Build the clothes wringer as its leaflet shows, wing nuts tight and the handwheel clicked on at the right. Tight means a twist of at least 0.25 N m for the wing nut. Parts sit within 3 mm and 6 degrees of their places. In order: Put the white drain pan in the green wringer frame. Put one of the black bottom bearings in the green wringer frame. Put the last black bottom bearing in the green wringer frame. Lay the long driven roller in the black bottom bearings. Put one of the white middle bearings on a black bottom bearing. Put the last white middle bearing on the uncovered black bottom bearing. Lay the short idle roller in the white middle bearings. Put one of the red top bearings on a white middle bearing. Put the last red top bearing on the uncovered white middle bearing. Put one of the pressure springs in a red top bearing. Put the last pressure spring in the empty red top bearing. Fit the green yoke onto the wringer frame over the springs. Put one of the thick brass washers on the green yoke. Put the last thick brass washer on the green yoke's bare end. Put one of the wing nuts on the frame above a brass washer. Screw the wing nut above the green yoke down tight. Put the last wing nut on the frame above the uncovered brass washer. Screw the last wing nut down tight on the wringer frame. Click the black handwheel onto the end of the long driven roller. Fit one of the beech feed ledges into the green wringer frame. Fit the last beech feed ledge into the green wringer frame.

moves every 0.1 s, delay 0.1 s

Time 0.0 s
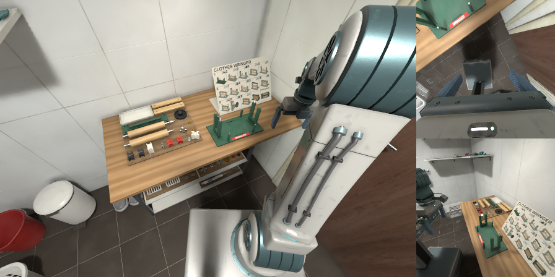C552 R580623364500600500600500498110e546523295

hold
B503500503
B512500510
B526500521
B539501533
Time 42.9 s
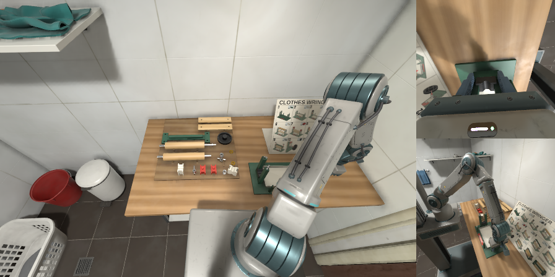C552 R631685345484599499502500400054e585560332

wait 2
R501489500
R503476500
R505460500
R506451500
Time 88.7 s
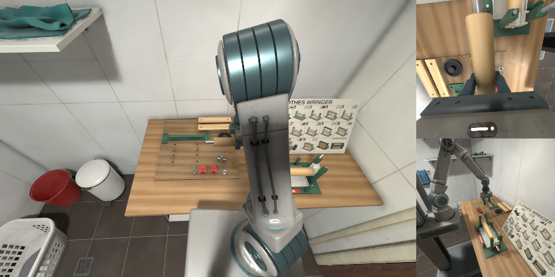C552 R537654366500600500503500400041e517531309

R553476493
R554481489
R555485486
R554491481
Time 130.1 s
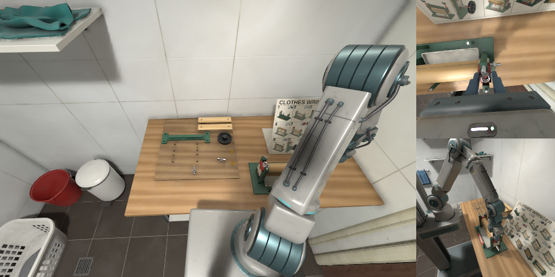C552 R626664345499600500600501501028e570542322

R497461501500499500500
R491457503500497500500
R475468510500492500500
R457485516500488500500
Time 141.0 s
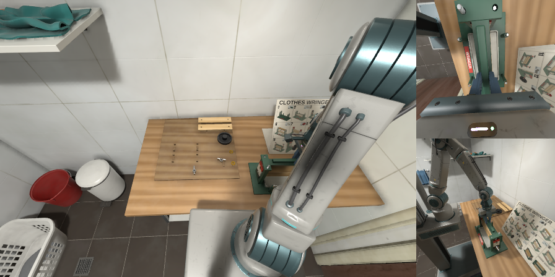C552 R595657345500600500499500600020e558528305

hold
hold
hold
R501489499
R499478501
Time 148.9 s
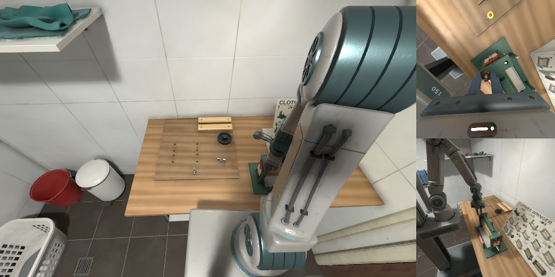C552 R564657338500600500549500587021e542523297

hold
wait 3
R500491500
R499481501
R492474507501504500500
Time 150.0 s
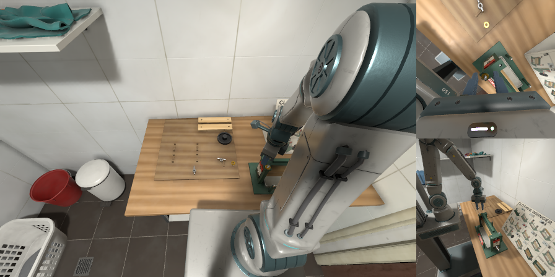C552 R558647343500600501557499582035e540521289

R467514529499519500500e479510532
R470521526500519501500
R473526523500519501500
R477533520500519501500
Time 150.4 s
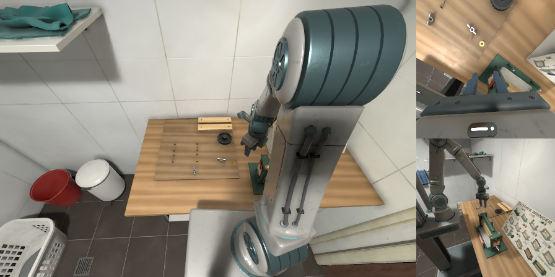C552 R545652354500600500576500565035e532525300

R480538518500518500500
R484541514500516500500
R487540511501514500500
R492535507501510501500
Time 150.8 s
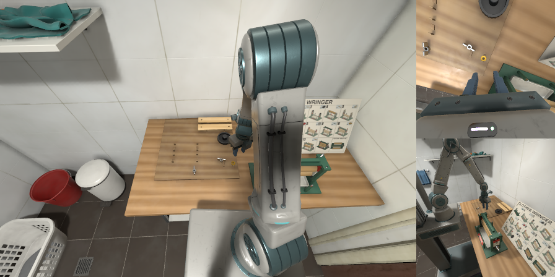C552 R536667361500600499590500544035e525533316

R496529504
R499520502500502500500
R500513500
R500506500
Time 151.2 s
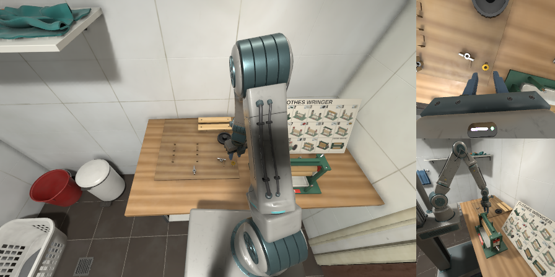C552 R534679363500600500594500535035e524541327

hold
hold
hold
hold
R500509499
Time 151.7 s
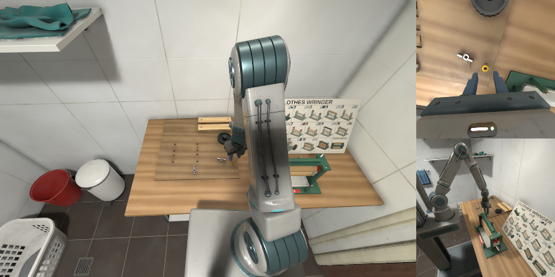C552 R534681363500600500594500535035e524542328

R500519498
R500526499
R500526500
R500521500
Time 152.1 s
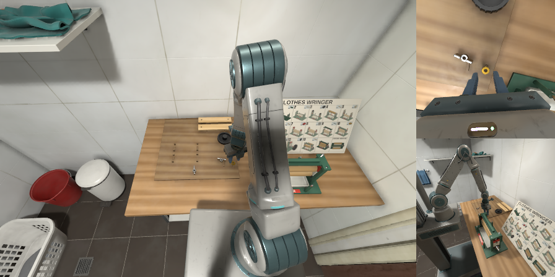C552 R534687363500600500594500535035e525546333

R500514500
R500507500
hold
hold
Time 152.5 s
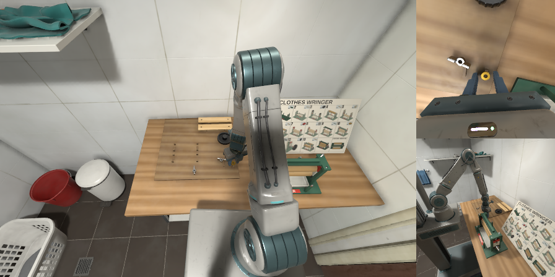C552 R534693363500600500594500535035e527550338

hold
R500500500500500500465
hold
hold
hold
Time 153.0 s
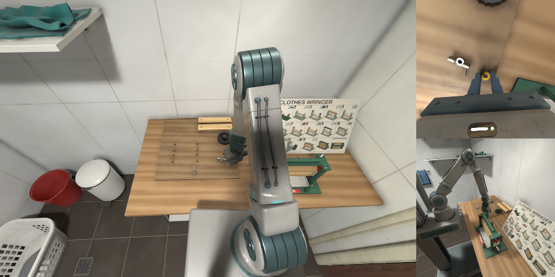C552 R534693363500600500594500535021e527550338

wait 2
R500489500
R501476500
R505461500
R512454500500501500500e496470466
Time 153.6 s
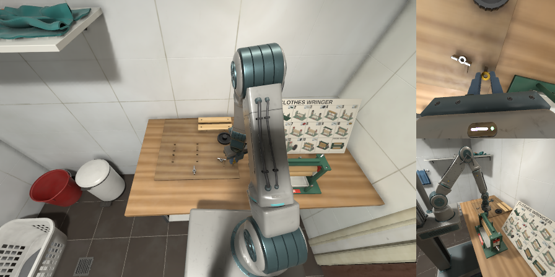C552 R534687363500600500594500535020e526547335

R526456502500503500500e505474469
R540463503500504500500e514481477
R551471504499505500500e522487486
R554475504499506500500e523491491
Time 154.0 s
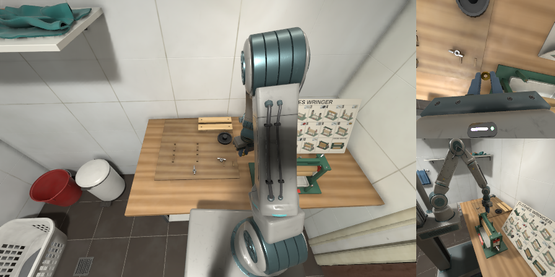C552 R546671364500600500595500531020e528537323

R555478503500506500500e522494493
R555478503500506500500
R555477503500505500500
R555477504500505500500
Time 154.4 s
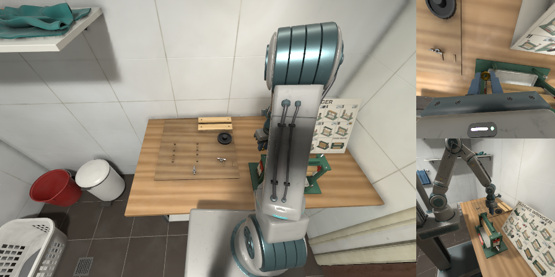C552 R568661365499600500597501523020e537534319

R555478503500506500500
R555479501500506499500
R555481497500506499500
R555483492500506500500
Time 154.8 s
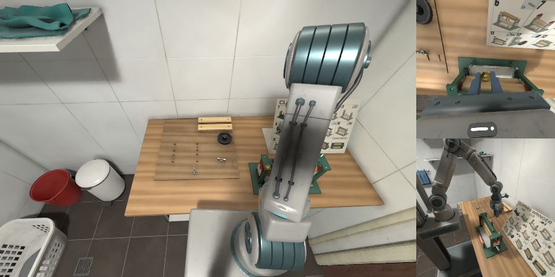C552 R590653366500600500599500516020e546533318

R555486486500506500500
R555490481500506500500
R551494477500505500500e521504501
R546496476500505500500
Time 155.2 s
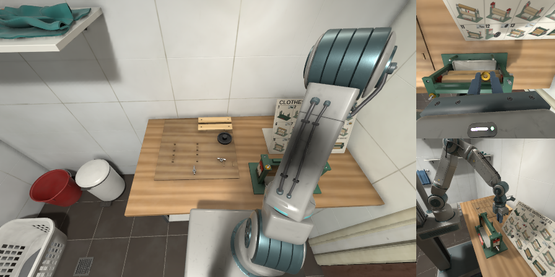C552 R611648360499600500600501507020e555534318

R537498479500504499500
R529501483500504499500
R517506490
R507509496
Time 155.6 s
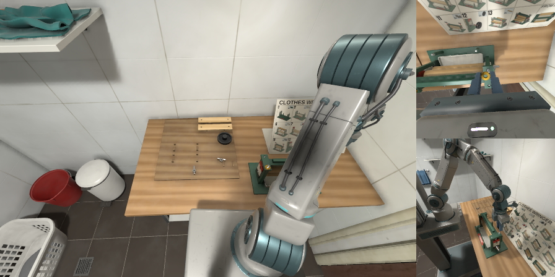C552 R625648352500600500600500502020e563536318

R501507499
hold
hold
hold
hold
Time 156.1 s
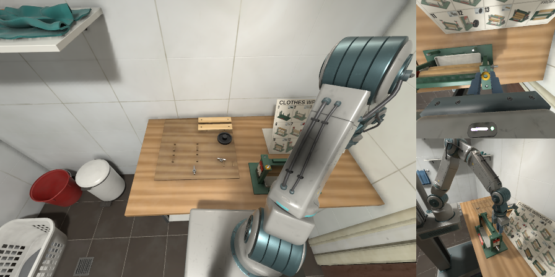C552 R626650352500600500600500502020e565537319

R499505500
R499510500
R499512500
R500510500
R500509500
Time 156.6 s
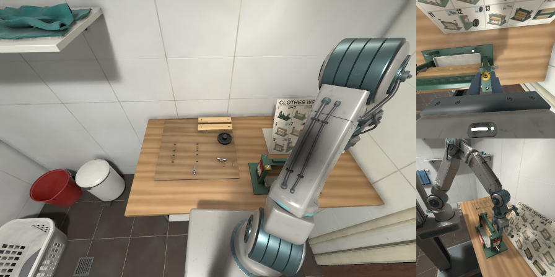C552 R626653352500600500600500502020e565538320

R500509500
R500509500
R500508500
hold
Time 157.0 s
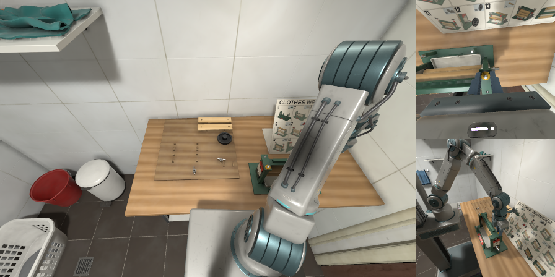C552 R626656352500600500600500502020e567540321

hold
hold
R500501500500500500510
hold
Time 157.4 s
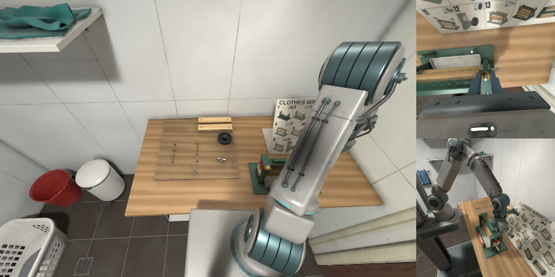C552 R626658352500600500600500502020e567540322

hold
hold
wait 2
R500490500
R498480500500499500500
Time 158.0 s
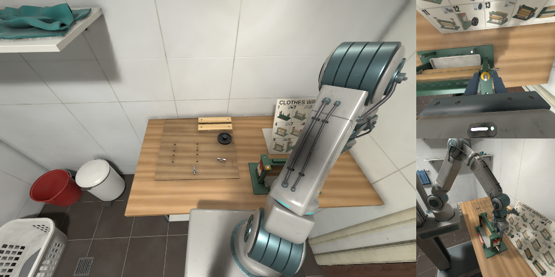C552 R626657352500600500600500502030e567540322

R487473500500496500500
R473475499500492500500
R458483500500487500500
R448492500500483500526
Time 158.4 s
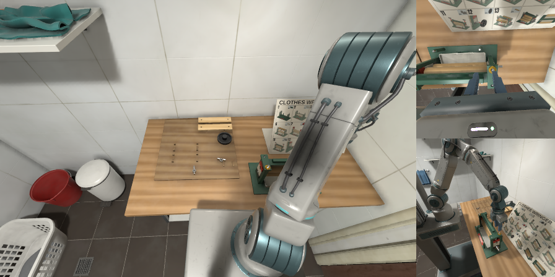C552 R619648352500600500600500509030e562535316

R442498500500482500500
R442499500500482500500
R442499500500482500500
R443499500500482500500
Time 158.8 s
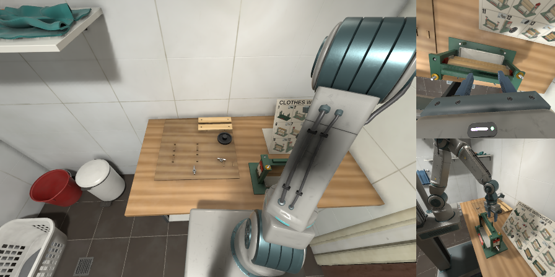C552 R597647352500600500594500533056e552528307

R442498500500482500500
R442498500499482501500
R442500501499482501500
R442503501500481500500
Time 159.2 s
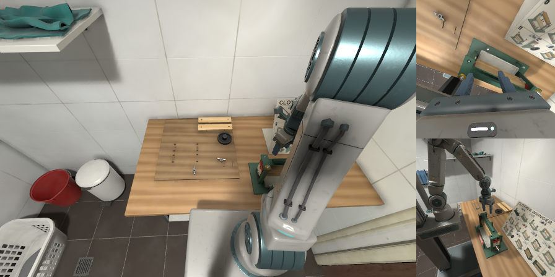C552 R574646352500600500583500556056e544524299

R442507500500481500500e483498493
R443509500500481501500e483500498
R444514500500482501500e484502505
R445517500500482500500
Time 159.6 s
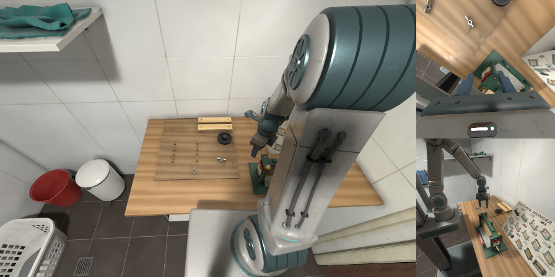C552 R551649352500600500566500575056e538523296

R446520500500482500500
R447523500500482501500
R448524500500482501500
R448524500500482500500
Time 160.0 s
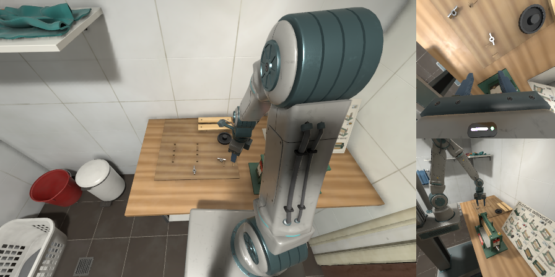C552 R529657352500600500545500589056e531525301

R447524500500482500500
R447524500500482501500
R448524500500482501500
R448523501500482501500
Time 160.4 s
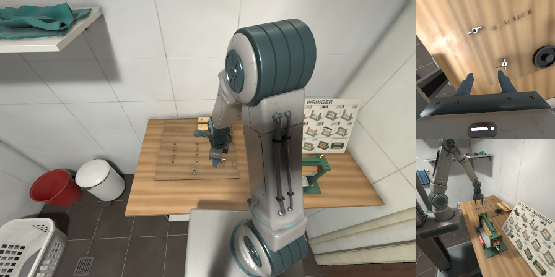C552 R508667352500600500521500598056e521530310

R450522500500483500500
R455521500501484500500
R463519499501487500500
R472516500500490501500
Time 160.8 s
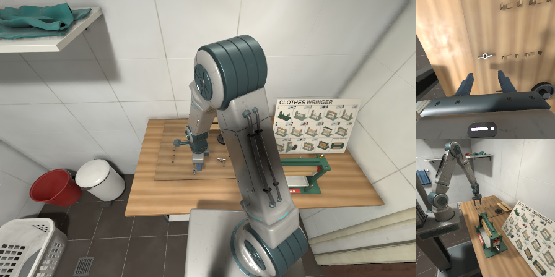C552 R489676352501600500498500600056e510537316

R484513501500494501500
R494511501
R499507500
hold
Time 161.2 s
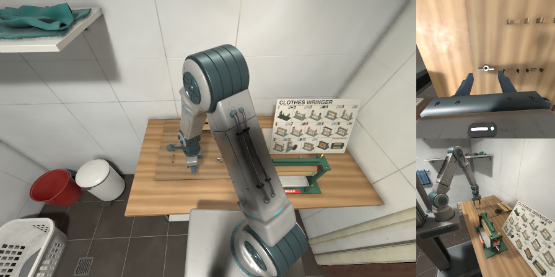C552 R483681352500600500491500600056e504542320

hold
hold
hold
R501507501
R501515501500499499500
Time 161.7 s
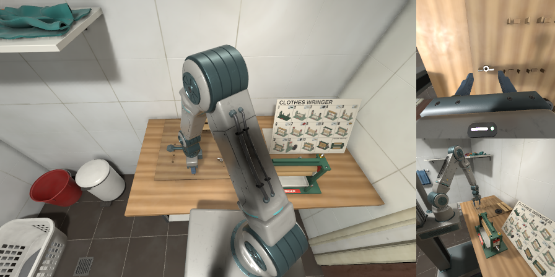C552 R484682352500600500491500600056e504543320

R500521501
R500520500
R500516500
R500511500
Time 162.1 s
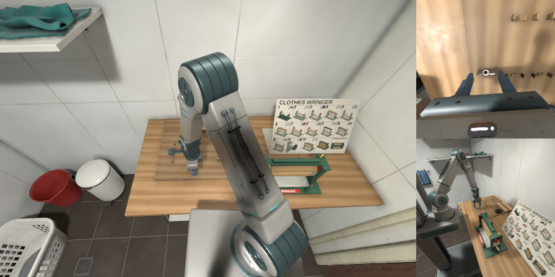C552 R484689352501600500490500600056e501548324

hold
R500502500
hold
R501500500500500500460
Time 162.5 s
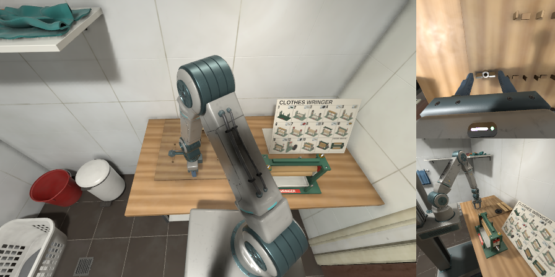C552 R484691352501600500490500600056e500550326

R500499500500500500460
R500499500500500500460
R500500500500500500490
R500500500500500500490
R500500500500500500490
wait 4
R502489500
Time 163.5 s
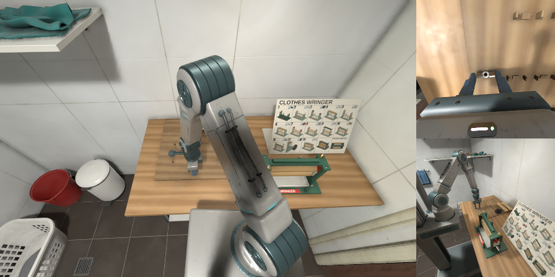C552 R484691352501600500490500600045e500550326

R505478499500501500500e507483486
R517468497500505500500e517474480
R529465494500508500500
R539462493500509500500
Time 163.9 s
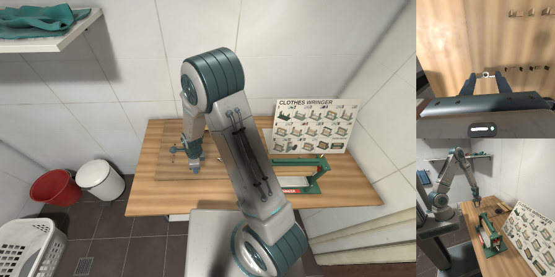C552 R488682352501600500494500600045e503544322

R541460492500510500500
R541460492500510500500
R541460492500510500500
R542461493499510500500
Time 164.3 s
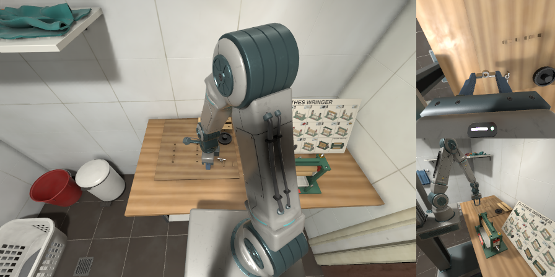C552 R504667348500600501508499600045e517532310

R543463492499511500500
R545467492500511500500
R548471491500511500500
R551476491500510500500
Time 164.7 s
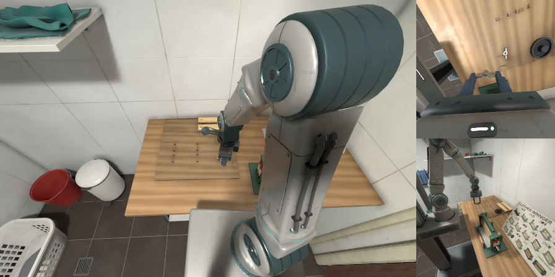C552 R521652345500600500522500598045e530523295

R553481490499510499500
R555487490499510499500
R556491490500511499500
R554494490500510500500
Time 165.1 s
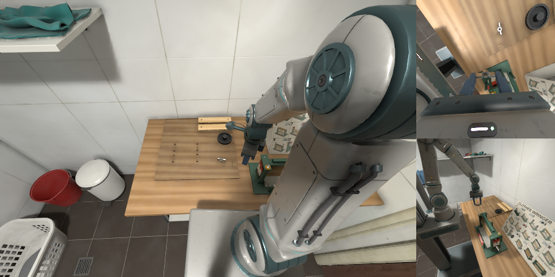C552 R542645341500600500536500593045e538520284

R549495491500509500500
R540497493500507499500
R532500495500506499500
R519505497
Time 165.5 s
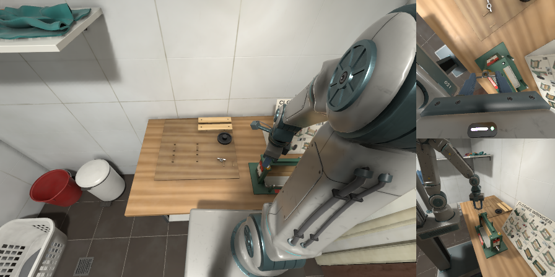C552 R560644338500600500547500589045e541520281

R508508499
R501507500
hold
hold
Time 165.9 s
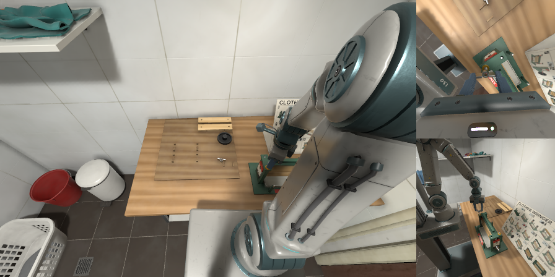C552 R564646337500600500548500588045e542520284

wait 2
R500505501
R500509501
R500511501
R501509500
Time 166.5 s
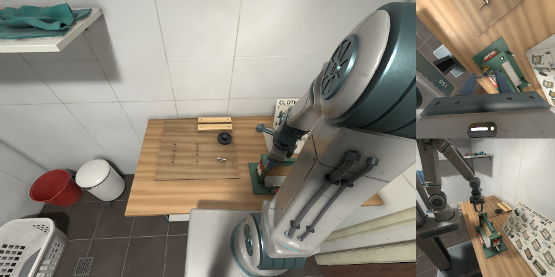C552 R564648338500600500548500588045e542520286

R500508499
R500507500
R500505500
hold
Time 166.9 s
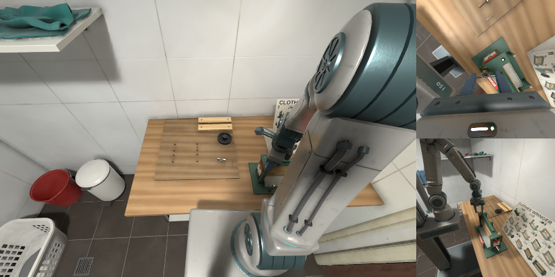C552 R564651338500600500548500588045e542521290

hold
R500502500500519500500
R500502500500539500500
R500502500500554500500
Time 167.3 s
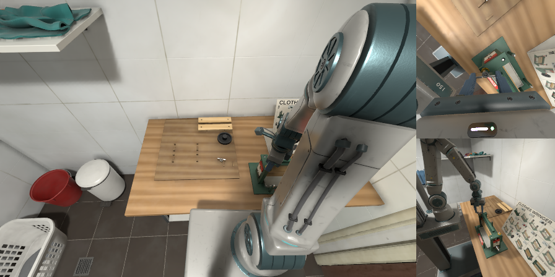C552 R564651338500600500555500584045e542521290

R500502500500558501500e492501505
R500502500500560501500
R500502500499560500500
R500502500499560501500
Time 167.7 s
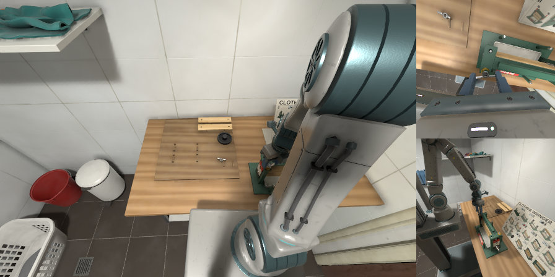C552 R564651338500600500597500523045e540521291

R500502500500556501500
R499501500500537500500
R499502500500516500511
hold
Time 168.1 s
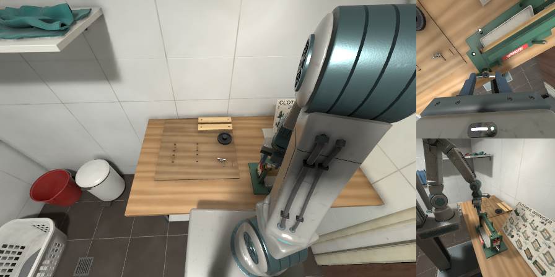C552 R564651338500600500589500454045e538522292

R500501500
hold
R500499499
R496500493
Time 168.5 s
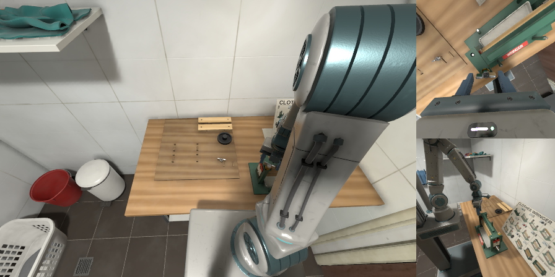C552 R564652338500600500587500451056e538522293

R495500486
R503500482
R513500485
R514500500
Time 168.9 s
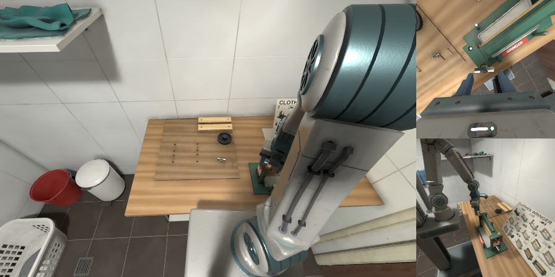C552 R563652333500600500588500452056e539521289

R509500515500499500500
R510500522500496500500
R516500522500492500500
R520500514500490500500
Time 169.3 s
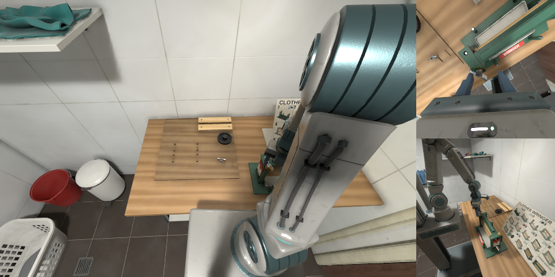C552 R568652336500600500589500454056e539522293

R520500505500490500500
R517500494501490500500
R514500487500489500500
R505500481500489500500
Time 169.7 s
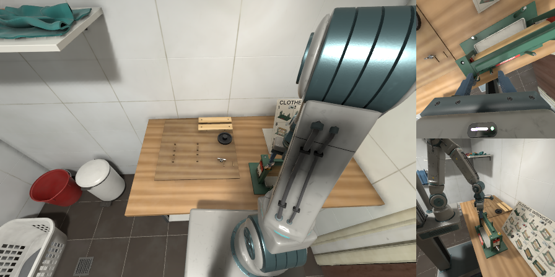C552 R575652339500600500594500466056e542523297

R497500480500489499500
R489500483500489499500
R485500489500489500500
R482500499500489500500
